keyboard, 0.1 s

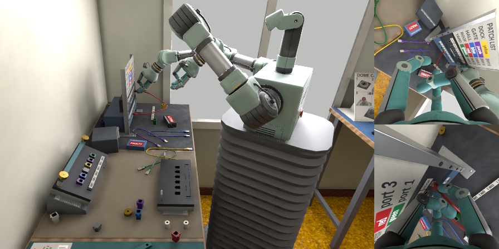R -247 535 1353, -64 77 -6, 76 64 8, 17, tips 0 27 100, 8 7 147, -9 6 147. L -47 404 1122, -71 71 4, -70 -71 5, 31, tips 0 -29 102, 18 -11 147, -18 -10 147. Base. Camera 697, 2 48 88, 100 -5 0

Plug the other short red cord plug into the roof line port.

R> z7 index 7 2 1 middle -7 2 1 L> x1
